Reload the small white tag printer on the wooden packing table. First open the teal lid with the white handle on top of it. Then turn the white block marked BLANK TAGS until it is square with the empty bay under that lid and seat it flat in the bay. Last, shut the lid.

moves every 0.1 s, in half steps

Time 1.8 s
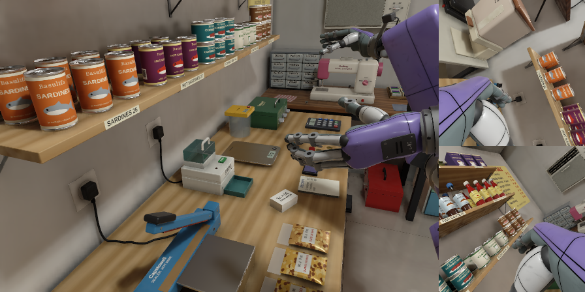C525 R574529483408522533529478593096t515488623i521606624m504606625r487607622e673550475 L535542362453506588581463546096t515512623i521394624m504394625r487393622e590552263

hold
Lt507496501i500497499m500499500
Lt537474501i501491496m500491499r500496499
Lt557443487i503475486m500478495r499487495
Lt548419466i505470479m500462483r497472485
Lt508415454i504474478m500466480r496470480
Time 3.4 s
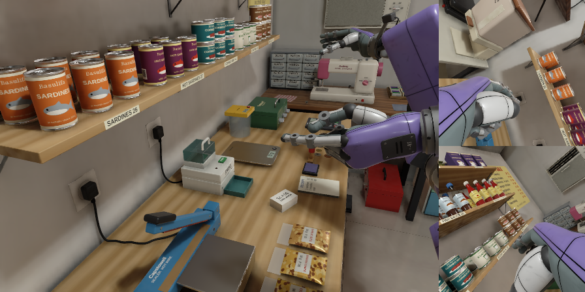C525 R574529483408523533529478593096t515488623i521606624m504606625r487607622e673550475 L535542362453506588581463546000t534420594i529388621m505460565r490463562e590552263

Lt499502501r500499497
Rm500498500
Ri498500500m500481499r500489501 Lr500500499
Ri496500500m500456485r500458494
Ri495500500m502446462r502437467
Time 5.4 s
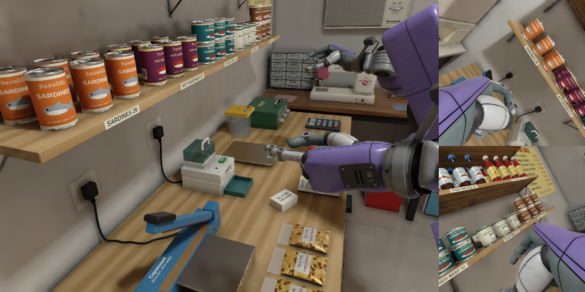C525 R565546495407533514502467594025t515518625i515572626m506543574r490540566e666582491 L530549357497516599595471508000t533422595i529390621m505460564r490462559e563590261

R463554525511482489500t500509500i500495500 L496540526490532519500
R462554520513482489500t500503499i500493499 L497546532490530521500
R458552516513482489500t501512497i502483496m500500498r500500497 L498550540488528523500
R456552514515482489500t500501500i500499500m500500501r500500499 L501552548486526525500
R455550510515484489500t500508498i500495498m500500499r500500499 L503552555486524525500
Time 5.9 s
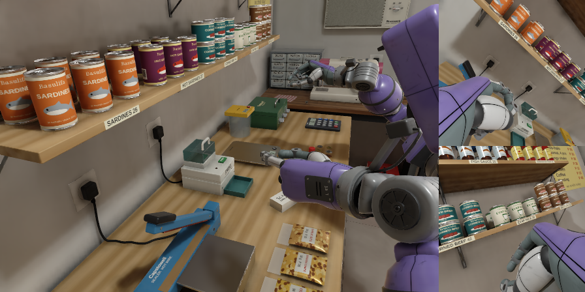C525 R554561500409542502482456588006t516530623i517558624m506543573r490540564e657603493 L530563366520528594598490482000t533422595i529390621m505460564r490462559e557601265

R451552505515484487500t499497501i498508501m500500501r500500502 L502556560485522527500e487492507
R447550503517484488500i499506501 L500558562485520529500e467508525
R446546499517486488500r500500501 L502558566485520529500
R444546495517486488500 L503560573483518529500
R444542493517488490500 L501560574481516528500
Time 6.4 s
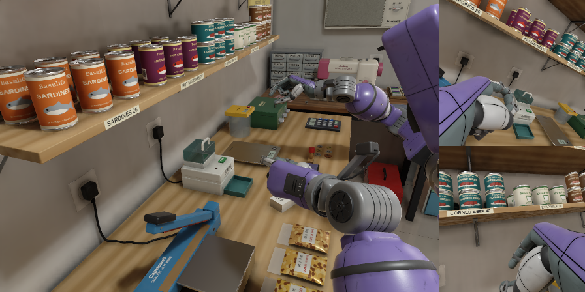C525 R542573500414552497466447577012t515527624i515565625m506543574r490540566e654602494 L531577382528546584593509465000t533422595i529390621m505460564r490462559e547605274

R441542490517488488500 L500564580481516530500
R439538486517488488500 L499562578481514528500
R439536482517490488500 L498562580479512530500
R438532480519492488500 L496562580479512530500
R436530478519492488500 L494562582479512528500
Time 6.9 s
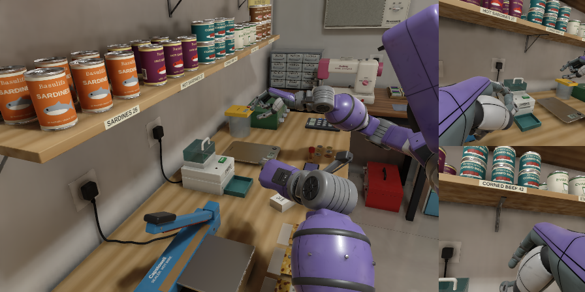C525 R524585496422563498450439562012t515527624i515566625m506543574r490540566e637611494 L530597405522570568581526447000t533422595i529390621m505460564r490462559e533614297

R436528476519492488500 L492562582477510528500
R434524474519492486500 L492562584477508530500
R434520472519494486500 L488562583477508530500
R433518469519496486500 L484562583475508528500
R434516472519496486500 L482558581475508528500
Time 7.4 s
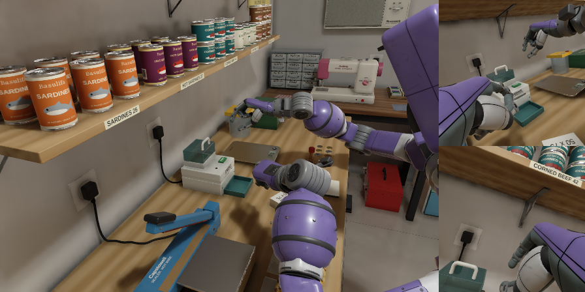C525 R506592489431572506438437547013t515527624i515566625m506543574r490540566e617613490 L527615427506587548567532433000t533422595i529390621m505460564r490462559e527616321

R435510470519496486500 L480558580475506528500
R435508470517498486500e432480477 L478558578475504526500
R441506470515498487500 L477558576475504526500
R450502475515498489500 L473554572476504524500
R462500480511498491500 L476544560480504520500
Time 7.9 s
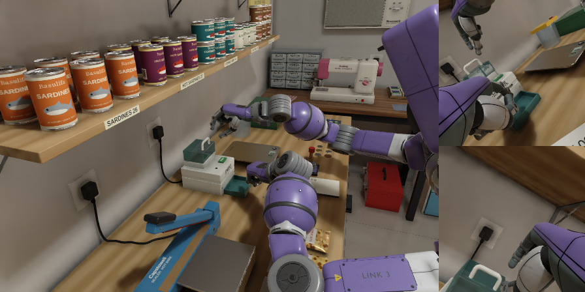C525 R490595481441579517429439535013t515527624i515566625m506543574r490540566e599609484 L520631448485596526555529422000t533422595i529390621m505460564r490462559e527613344

R475500488507500495500 L482530540487502513500
R487500493504500498500 L490514521493500507500
L495506508
R500498500500500500500
L498500500
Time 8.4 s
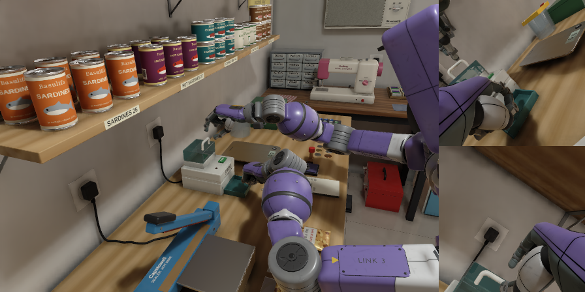C525 R486595479443579520427439532013t515527624i515566625m506543574r490540566e595608481 L517636453479596519552528419000t533422595i529390621m505460564r490462559e528612351

hold
R501496494 L501494494
R501490486 L502488484500498500500
R493500487 L502504484
R480522500 L501536492
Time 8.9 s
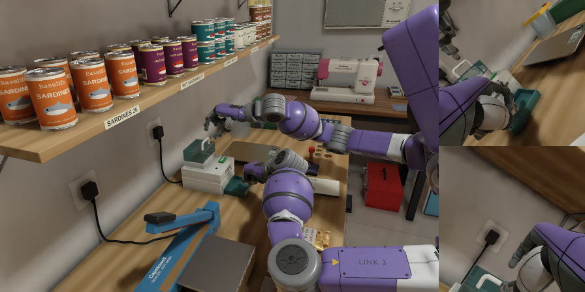C525 R486594477443579520427439532013t515527624i515566625m506543574r490540566e594607481 L518635451479596519552528420000t533422595i529390621m505460564r490462559e528612349

R475536510 L500552500
R477532508t500501500 L500546502
R483524504t500505500i500496500 L500538500
R487516505 L500530498
R492510503t500504500i500496500 L502524498
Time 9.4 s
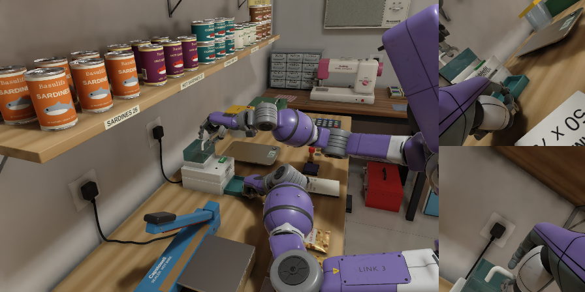C525 R480601479443580520427440532007t515531624i515563625m506543574r490540566e592610478 L518646451479596519552528420000t533422595i529389620m505460564r490462559e529618348

Rt500504500i500495500 L502520498
Rt500504500 L500518498
Rt500504500i501495500 Li501503502
Rt500499500i501495500
Rt500499500i500495500 Li501505502
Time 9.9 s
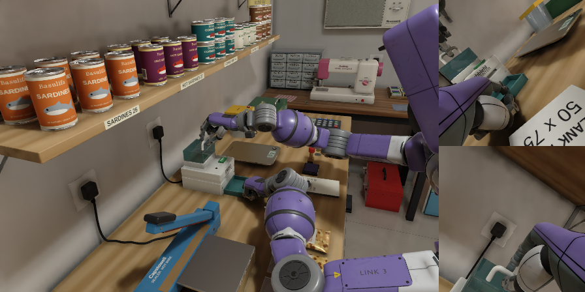C525 R480601479443580520427439532001t515534625i516556626m506543574r490540566e592610478 L518647451478595521552530420000t533422595i528385619m505460564r490462559e529619347

R496502502498500498500i500495500 Li501507503
R494500503t500505499i500496499 Li501508503
R489494505500500496500t502516495i503486494m500500498r500500498
R483488508501502494500t501504499i501496499m500501500r500500499 Li501509504
R477482510499502492500t502516495i502489496m500500498r500500498
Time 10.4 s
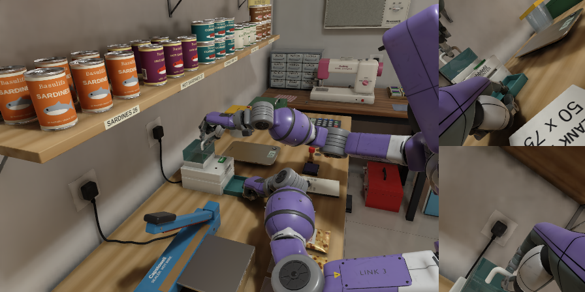C525 R479601480445581519426442533000t515533625i518548624m506543573r490540565e589608477 L518647451478595522552530420000t533422595i529385619m505460564r490462559e529619347

R475478510499500492500t503527489i503483491m500500497r500500497 Li501511504
R471476513501500492500t502517496i501494497m500500499r500500499
R469482513501500492500t500498501i500500499m500500501r500500501 Li501513505
R469480513499500492500t500496501i500501500m500500502r500500502 Li501514505
R471478513499502490500t500496500i500501500 Li501515505
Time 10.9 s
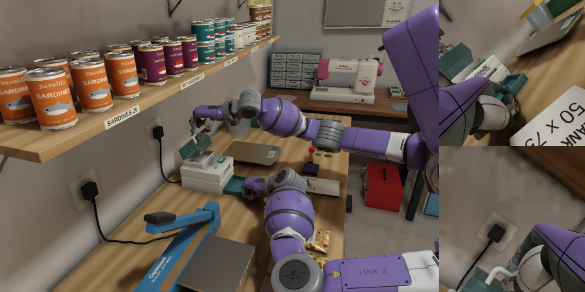C525 R471596483453586519421449534000t515532625i518549624m506544573r490540564e581599471 L517647451478595521553530420000t533422595i529385619m505460564r490462559e529619347

R473476511503502494500t500497500i500502500
R475476510504500500500t500497500i500503500 Li501516505
R471482513507500507500t500497499i498510500m500500501r500500501 Li501516505
R464490515511502513500t500498499i498511501 Li501516505
R462500514510502517500t500500499 Li501517505
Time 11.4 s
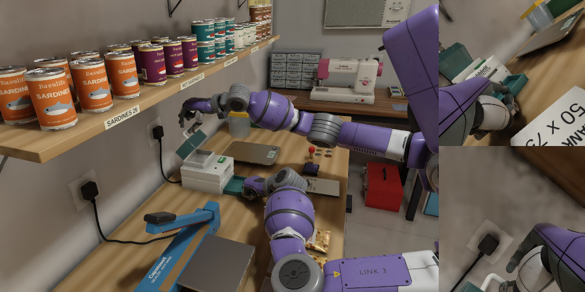C525 R462591486451584524422446532010t515525625i517558624m506544574r490540565e574591464 L517647451478595521553530421000t533422595i529387620m505460564r490462559e529619347

R464506517510500517500i499504501
R464514517510500517500t500502500 Li500517506
R464518515508502519500 Li500517506
R475516510507500515500 Li500519506
R487510505
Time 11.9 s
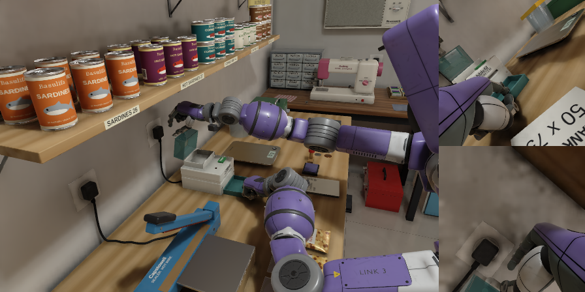C525 R453593490439573530432432527010t515528624i516562625m506544574r490540566e571593458 L517646451477595522553531421000t533422595i529388621m505460564r490462559e529619347

Li500518505
hold
hold
Rt500498500 L502518498i500518505
hold
R502498500500500502500t500497501 L502516498
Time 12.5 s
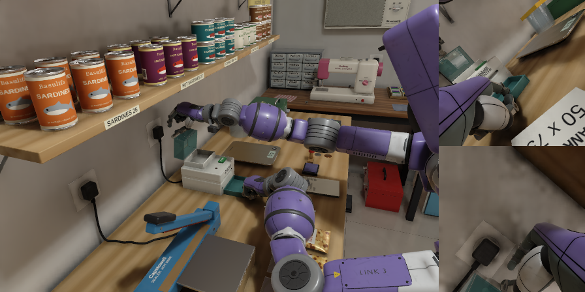C525 R453593490439573531432432527009t515529624i516562625m506544574r490540566e570593458 L517646451477595522552531421000t533422595i529390622m505460564r490462559e529619347

R506492499502500504500 L502512500
R523482492503500510500e526528541 L500502502i499517504
R542472482507500515500t500497500i499502500e545544559 L500490504
R565478472509498513500t500494500i499508500e558554564 L500472502
R580490460511496507500t500489499i499513500e566554561 L500456498i500509501
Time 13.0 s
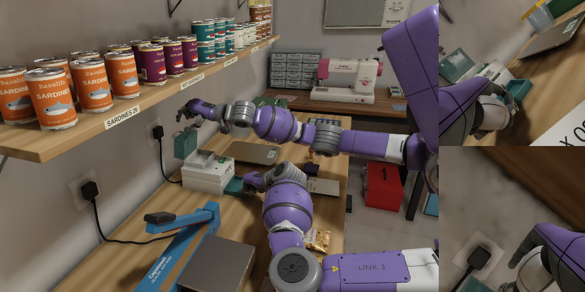C525 R464588486432565534439424522018t515522625i515567625m506544574r490540566e579602469 L517642452479596520553528420000t533422595i528404625m505460564r490462559e529616348

R591504452514490497500t500486500i500516500 L499448488i500504500
R591522451518486484500t500483500i500517500 L499454472500500500500i500497500
R585532448520482476500t500483500i500517500 L492464453502498500500i500489498
R586538446521480472500t500483500i500517500e564496544 L490472439504496500500i500487497
R583540450521480472500i500512500e560488540 L488472433504494502500i500489497
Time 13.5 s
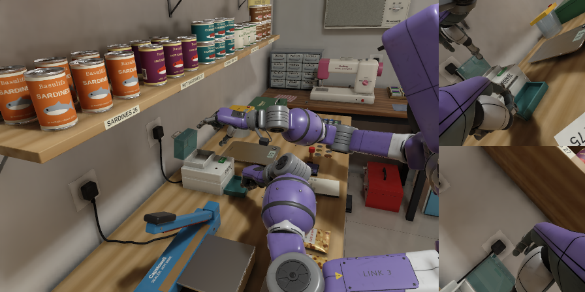C525 R488595472438569537426433500059t515496625i515595626m506544574r490540566e598608483 L515631440478595521554530421000t533422595i528394623m505460564r490462559e526611340

R585542450521480472500t500496499e555486533 L485466430502492500500
R585542450521480472500t500501500e551486529 L480456434500492500500
R581542452521480472500e548484525 L478450440500492500500
R581544452521478472500 L473444443500490500500
R579542453521478472500 L469440449500488498500
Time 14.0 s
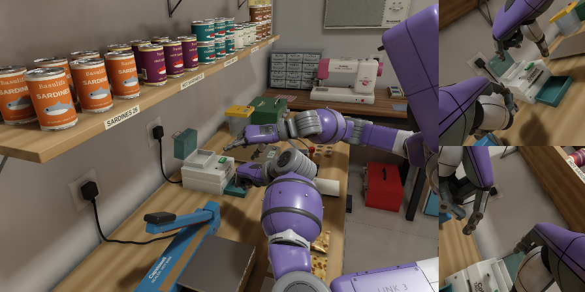C525 R511607459448575541415455473061t515495625i515598626m506544574r490540566e612605491 L510618423475595520560531427000t533422595i528390622m505460564r490462559e524606326

R577544455521478472500 L464444452498486498500e496472476
R577544455521476472500 L456446454498484498500
R575544455521476474500 L450450457496484500500
R575544455521476474500 L442456456496484500500
R568542460519478474500 L443468462498486498500
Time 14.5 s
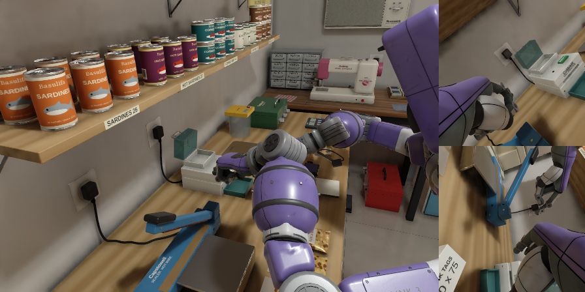C525 R532619448457578546416483448061t515495625i515598626m506544574r490540566e620603493 L496604411474596515571529436000t533422595i528390622m505460564r490462559e523598319

R564540464518480476500 L447476467498486498500
R553532469516482481500e506490503 L456484474498488500500
R536522479511486487500 L469490483498492500500
R519512488505492492500 L483496492
L494500497
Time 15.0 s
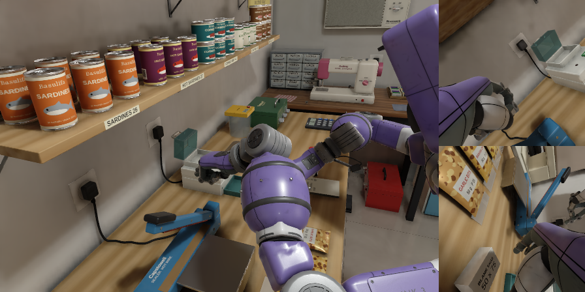C525 R543625442460578549422499437061t515495625i515598626m506544574r490540566e621601494 L488601406475596512576527441000t533422595i528390622m505460564r490462559e523595317

R500502500500500498500
hold
hold
R498514500
R498538500
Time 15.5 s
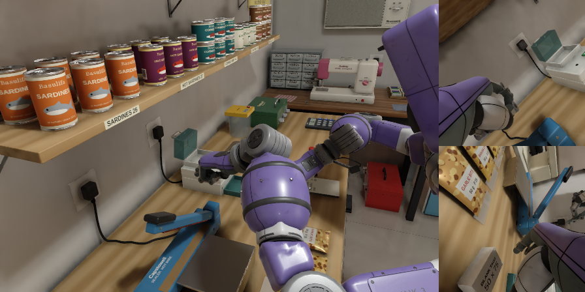C525 R542628442461578549422500437061t515495625i515598626m506544574r490540566e621602494 L488601405474596512576527441000t533422595i528390622m505460564r490462559e523595317

R498548500
R500542500t500499500
R500530500t500503500i500496500
R500520500
R500512500i500497500
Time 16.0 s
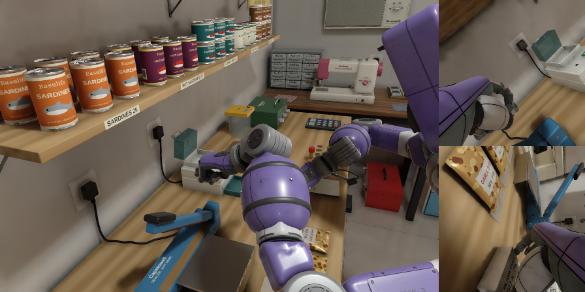C525 R542636442461578549422500437057t515498625i515595626m506544574r490540566e623607493 L488601405474596512576527441000t533422595i528390622m505460564r490462559e523595317

Rt500502499i500497499
Rt500503500i500497500
Rt500503500i500496500
Rt500504500i500495500
hold
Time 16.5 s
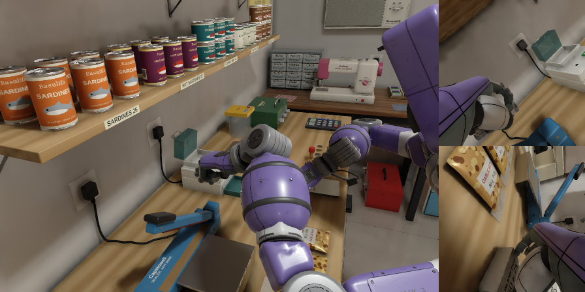C525 R542637442461578549422500437050t515502625i515589625m506544574r490540566e623607493 L488601405474596512576527441000t533422595i528390622m505460564r490462559e523595317

R500492500t501500500i500499500
R500480500t500506501i500495501m500500499r500500499
R500462500t500512501i501489501m500500497r500500497
R500444500t500515500i501486500
R500452500m500500497r500500497
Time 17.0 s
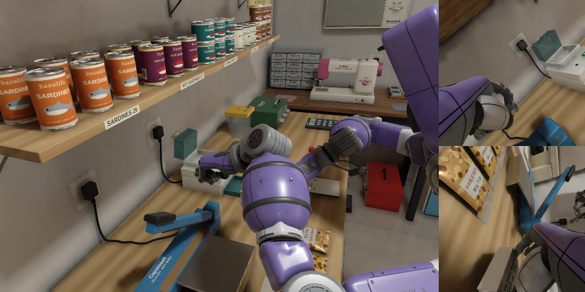C525 R542627442460578549422500437047t515504625i515588626m506544571r490540563e622604494 L488601405474596512576527441000t533422595i528390622m505460564r490462559e523595317

R500478498t500513500m500500497r500500497
R500496500m500500497
Rm500500497r500501497
hold
R491496505500498498500m500500497r500501497
R481488512500494496500e496484500
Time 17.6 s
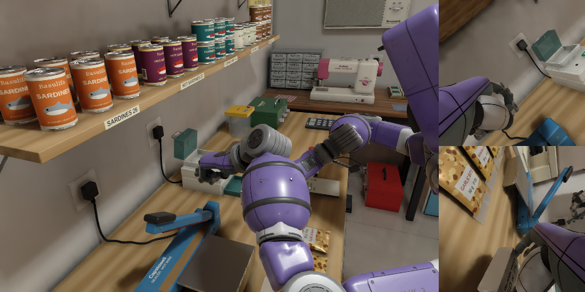C525 R542626442461578549422501437047t515503625i515588626m506544566r490541558e621602494 L488601405474596512576527441000t533422595i528390622m505460564r490462559e523595317

R460476522501490490500m500500497r500501498e486476501
R440468534501484486500
R426460543502480484500
R419458550501480486500m500501499r500501499
R417460550499480490500
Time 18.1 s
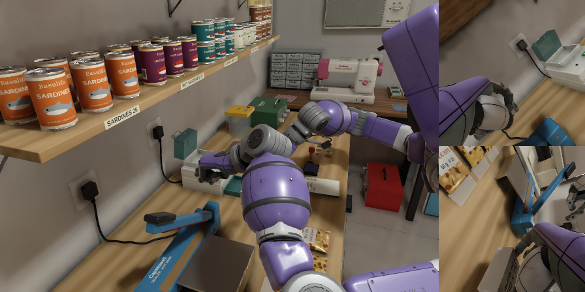C525 R525617452464582544433510426047t515504625i515588626m506544563r490543556e613596492 L488601405474596512576527441000t533422595i528390622m505460564r490462559e523595317

R417460552499478494500
R416464556498478500500
R414466558498478504500
R418472558497480508500
R418476560497480514500e453488471
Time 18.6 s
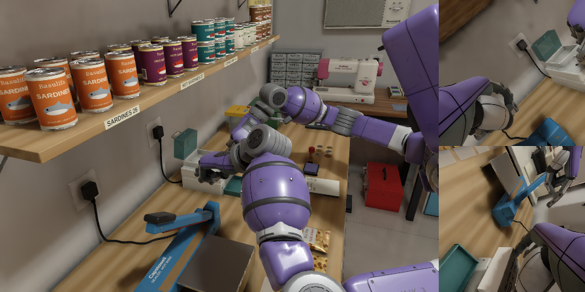C525 R502608466457584533450508414048t515504625i515588626m506545563r490543555e598593485 L488601405474596512576527441000t533422595i528390622m505460564r490462559e523595317

R416482560498482518500e449486467
R418490556498484518500
R425498547499490514500
R434506536501496510500
R449508527
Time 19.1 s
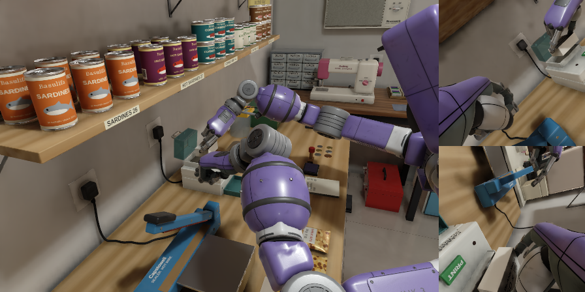C525 R480605479442578524461499408048t515504625i515588626m506545563r490543555e582588472 L488601406474596512576527441000t533422595i528390622m505460564r490462559e523595317

R464510519
R481506508
R494502503
hold
hold
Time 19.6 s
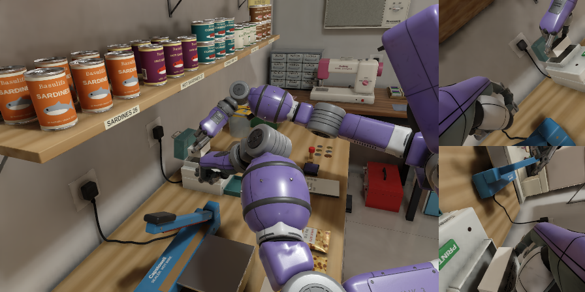C525 R475607481442577525461500408048t515504625i515588626m506545563r490543555e575583464 L488601405474596512576527441000t533422595i528390622m505460564r490462559e523595317

R500504500
R500518500
R498532500
R498534500
R500526500
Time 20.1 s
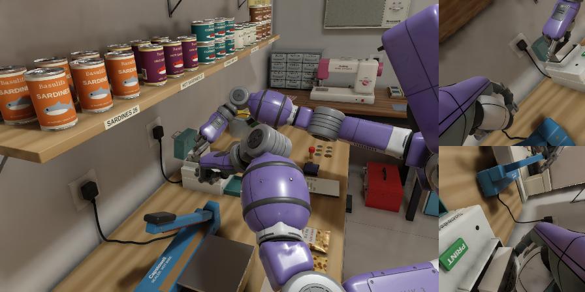C525 R475612481442577525461500408048t515504625i515588626m506545563r490543555e576587465 L488601405475596512576527441000t533422595i528390622m505460564r490462559e523595317

R502518500
R500510500t500510500i500490500
Rt500503500i500497500
Rt500499500i500501500
Rt500499500i500502500
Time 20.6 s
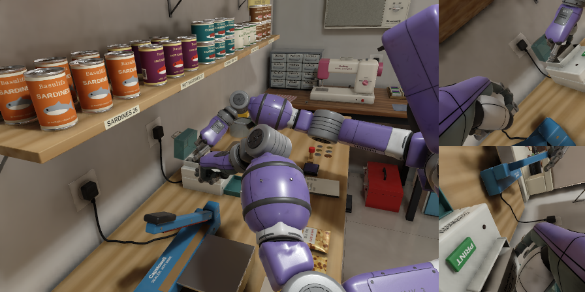C525 R475615481442577525460500408050t515502624i515588626m506545563r490543555e576589466 L488601405474596512576527441000t533422595i528390622m505460564r490462559e523595317

Rt500499500i500503500
Rt500499500i500504500
Rt500495500i500509500m500500502r500499502
Rt500492500i500512500m500499506r500499505
Rt500494500i500514498m500498507r500499506
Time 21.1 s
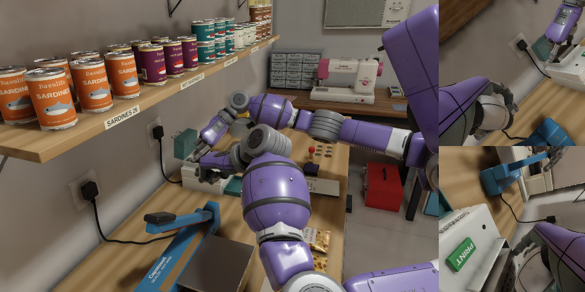C525 R475615481442577525461500408061t515495625i515597626m506544565r490542558e576589466 L488601405474596512576527441000t533422595i528390622m505460564r490462559e523595317

R500498500t500499500i500504499m500499507r500499505
R504492500m500500505r500499505
R508482499m500501504r500499504
R516468498r500499503
R523454492498500500500t500502500i500496500
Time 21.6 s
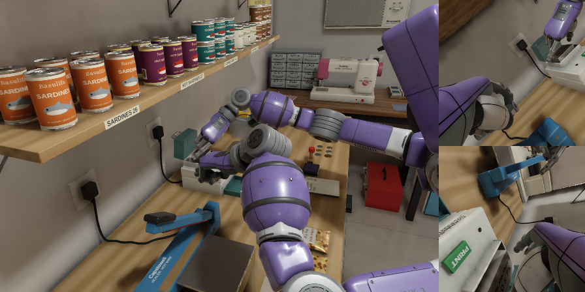C525 R477610480442577525461500408063t515494625i515601625m506544574r490540565e578589469 L488601405475596512576527441000t533422595i528390622m505460564r490462559e523595317

R523450490494506503500t500508500i500490500
R519452490489514505500t500511500i500487500e535498535
R509466495485520509500t500510500i500487500
R498476498483524510500t500510499i500487500
R490486501481526512500t500510500i500487500
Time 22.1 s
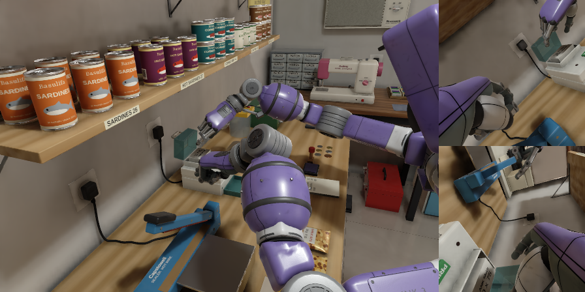C525 R480600478441577526448488415040t515507625i515582625m506544574r490540566e586590477 L488601405474596512576527441000t533422595i528390622m505460564r490462559e523595317

R488484503481528512500t500511500i500488500
R488484503479528512500t500510500i500488500
R486484503479528512500t500509500i500495500
R485484505481528512500t500509500i500495500
R485486505481528512500t500499500i500498500
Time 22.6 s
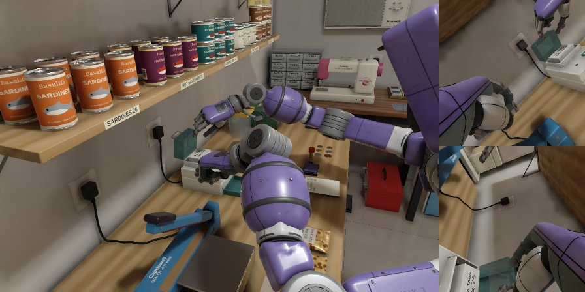C525 R476595479440575527431467436018t515523625i515568625m506544574r490540566e589593479 L488601405475596512576527441000t533422595i528390622m505460564r490462559e523595317

R485486505481528514500t500504499i501492499m500500499r500500499
R485486507481528514500t500504500i500498500m500499500r500500501
R485486507479528512500
R485486507479528512500t500504500m500500501
R483488506479528512500t500504499i500496499m500500499r500500499
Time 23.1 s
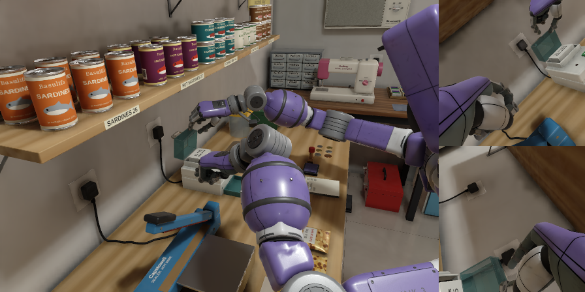C525 R473592481439574529422451461012t515527624i516564625m506543574r490540567e589594479 L488601405474596512576527441000t533422595i528390622m505460564r490462559e523595317

R483488506479528514500t499501500i499501500m500501500r500500499e493504493
R483490506479528514500
R483492508479528512500m500500501
R483494510479528512500
R483492510479528514500
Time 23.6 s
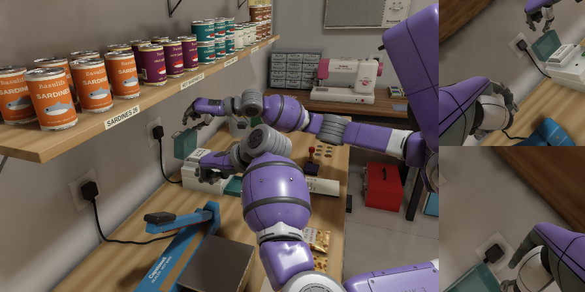C525 R468589483438572530424436496011t515528624i515565625m506544575r490540566e586597476 L488601405474596512576527441000t533422595i528390622m505460564r490462559e523594317

R483496510479528512500
R481498510479526510500
R477500514481522508500
R470506517485518507500
R462510516490512501500
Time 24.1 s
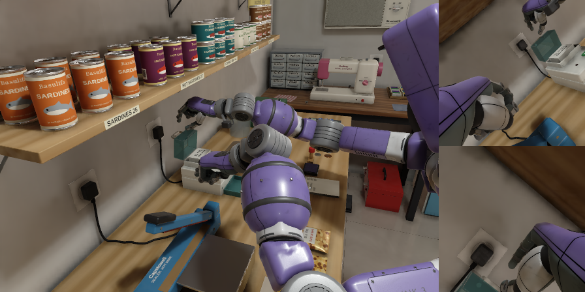C525 R462589487438573530432431525011t515528624i515565625m506544575r490540566e578598468 L488601405474596512576527441000t533422595i528390622m505460564r490462559e523594317

R458510516494506497500
R466508515498504496500
R477506510
R489502505500500498500
hold
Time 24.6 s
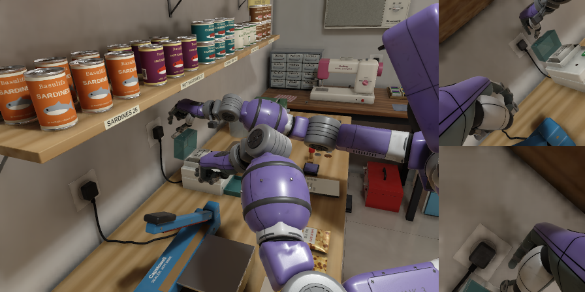C525 R454591490441575530431434529011t515528624i515565625m506544575r490540566e571591458 L488601405474596512576527441000t533422595i528390622m505460564r490462559e523594317

R500498502
hold
hold
R498512502498500498500
R496522502
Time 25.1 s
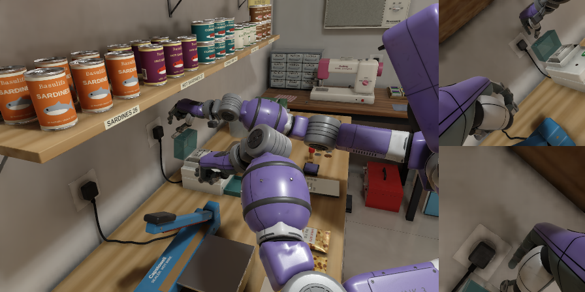C525 R454592490442576530430435529011t515528624i515565625m506544575r490540566e570590458 L488601405474596512576527441000t533422595i528390622m505460564r490462559e523594317

R502518498498500496500
R513508495497500492500
R523500490493500487500t501498500
R531498487492500483500t501496501
R538502484492500479500t501495501
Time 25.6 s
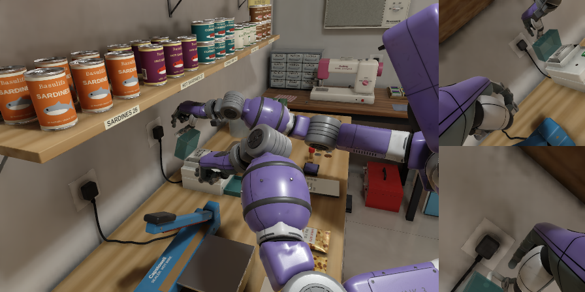C525 R458593488449582526425442532007t515533623i515565625m506544575r490540566e572591461 L488601405474596512576527441000t533422595i528390622m505460564r490462559e523594317

R542504482492500477500t501494501
R542510482493500485500t500494501e523510532
R542512484t500497501
R544518482500500500500t500500501
R542520482502500504500t500501500
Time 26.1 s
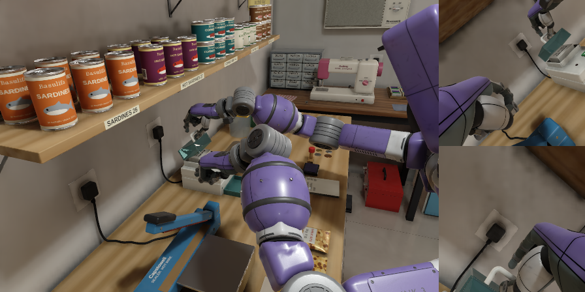C525 R470596483457587523419452534012t515527625i515565625m506544575r490540566e579597469 L488601405475596512576527441000t533422595i528390622m505460564r490462559e523595317

R536526483502500504500t500501499
R529528487t500501499
R521538490500500502500
R515548495502500502500
R506554499t500497501
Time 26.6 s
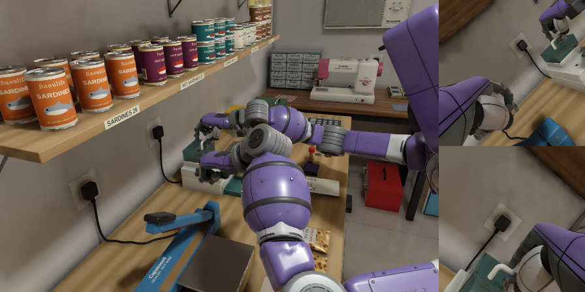C525 R478603480454585525421448533002t515537622i515565625m506544575r490540566e587606475 L488601405474596512576527441000t533422595i528390622m505460564r490462559e523594317

R498560502498500498500t500491503
R494552503t500483506
Rt500478507
Rt500473508
Rt500469509
Rt500460509i500502500
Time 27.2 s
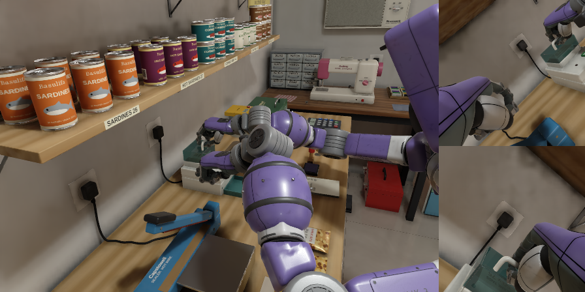C525 R479606479452584525422446533000t515548617i515565625m506544574r490540566e588609476 L488601405474596512576528441000t533422595i528390622m505460564r490462559e523595317

R491530505t501455508
R491522505t501452507
R494506503t501451506e496488500
R498492500t501451505e496482502
R508484497t500455502
